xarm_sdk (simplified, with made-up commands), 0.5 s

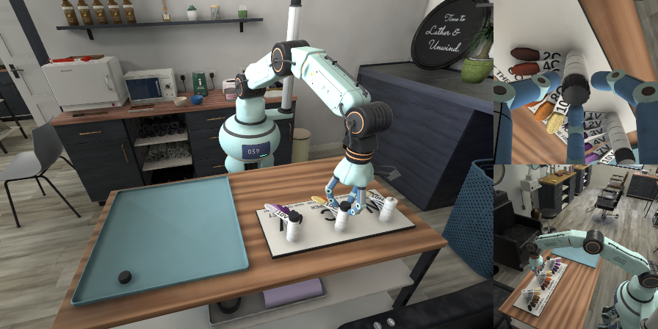R 657 116 111, 0 0 -100, 49 -87 0, 36, tips 0 -26 146, 22 13 146, -23 13 147. Base. Camera 1086 -251 567, -83 16 -53, 22 98 -3
arm.set_servo_cartesian([657.0, 115.5, 111.3, 179.9, -0.2, 29.5])
arm.set_gripper_position(215)
arm.move_thumb(0.0, -26.0, 146.4)
arm.move_index(22.2, 13.3, 146.4)
arm.move_middle(-22.6, 13.2, 146.9)
base.move(0.0, 0.0, 0.0)

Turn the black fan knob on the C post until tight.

arm.set_servo_cartesian([656.8, 114.9, 111.2, 179.9, -0.2, 93.4])
arm.move_thumb(0.0, -25.4, 146.4)
arm.move_index(21.8, 12.6, 146.4)
arm.move_middle(-22.7, 13.3, 146.9)
base.move(0.0, -0.1, 0.0)
